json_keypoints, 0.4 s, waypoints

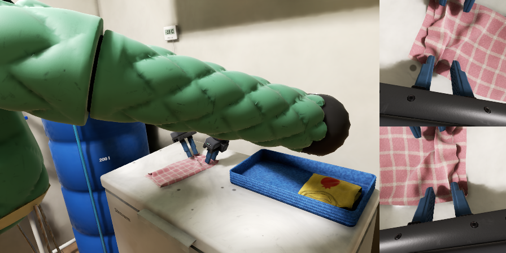R 803 29 28, 0 44 -90, 100 0 0, 28. L 802 136 29, 0 -44 -90, -100 0 0, 28. Base. Camera 54 -635 504, 66 68 -31, 69 -72 -10
{"right": {"points": [803.4, -23.6, 135.6, 778.8, 29.0, 27.8, 826.9, 29.0, 27.6]}, "left": {"points": [802.2, 188.8, 136.6, 778.3, 135.6, 29.0, 826.5, 135.8, 29.0]}, "base": [0.0, 0.0, 0.000]}

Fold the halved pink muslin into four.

{"right": {"points": [795.8, -27.5, 143.1, 771.2, 25.1, 35.3, 819.3, 25.1, 35.1]}, "left": {"points": [792.2, 185.0, 143.1, 768.3, 131.8, 35.5, 816.5, 131.9, 35.5]}}
